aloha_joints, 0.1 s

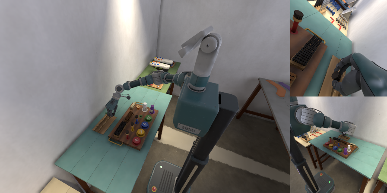R joints 61 33 -79 67 105 -49 -68, 604 -61 900, 10 5 -99, 11 99 6, 19, tips 15 30 124, 24 63 125, 6 64 125, -10 42 57, -22 42 51. Torso joints 818. Base. Camera 84 564 1754, 28 -71 -64, -92 -39 3
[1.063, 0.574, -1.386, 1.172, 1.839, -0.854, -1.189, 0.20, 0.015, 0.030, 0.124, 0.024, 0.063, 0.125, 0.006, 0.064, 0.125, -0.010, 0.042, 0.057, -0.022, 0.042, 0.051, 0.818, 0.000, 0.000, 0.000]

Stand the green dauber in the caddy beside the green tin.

[1.068, 0.621, -1.362, 1.190, 1.919, -0.966, -1.113, 0.04, 0.016, 0.041, 0.121, 0.023, 0.058, 0.123, 0.005, 0.058, 0.123, -0.011, 0.043, 0.056, -0.021, 0.042, 0.051, 0.818, 0.000, 0.000, 0.000]
